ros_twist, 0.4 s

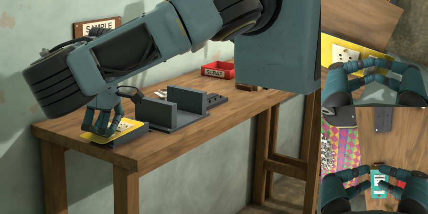R 394 -432 143, 0 0 -100, 100 0 0, 14, tips 19 -15 109, 19 15 109, -19 15 109, -19 -15 110. L 438 153 26, 12 -3 -99, -34 94 -7, 0, tips 19 7 109, 19 -7 109, -19 -7 109, -19 7 109. Base. Camera -313 898 434, 59 -75 -31, -79 -62 0

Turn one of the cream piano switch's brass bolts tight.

right_twist: {linear: {x: 0.000, y: 0.000, z: 0.000}, angular: {x: 0.00, y: 0.00, z: 0.00}}
right_gripper: {position: 0.013}
right_thumb: {thumb_x: 0.000, thumb_y: 0.000, thumb_z: 0.000}
right_index: {index_x: 0.000, index_y: 0.000, index_z: 0.000}
right_middle: {middle_x: 0.000, middle_y: 0.000, middle_z: 0.000}
right_ring: {ring_x: 0.000, ring_y: 0.000, ring_z: 0.000}
left_twist: {linear: {x: -0.001, y: 0.001, z: 0.010}, angular: {x: 0.00, y: 0.00, z: 0.00}}
left_gripper: {position: 0.013}
left_thumb: {thumb_x: 0.000, thumb_y: 0.016, thumb_z: 0.000}
left_index: {index_x: 0.000, index_y: -0.018, index_z: 0.000}
left_middle: {middle_x: 0.000, middle_y: -0.019, middle_z: 0.003}
left_ring: {ring_x: 0.000, ring_y: 0.018, ring_z: 0.001}
cmd_vel: {linear: {x: 0.000, y: 0.000}, angular: {z: 0.000}}
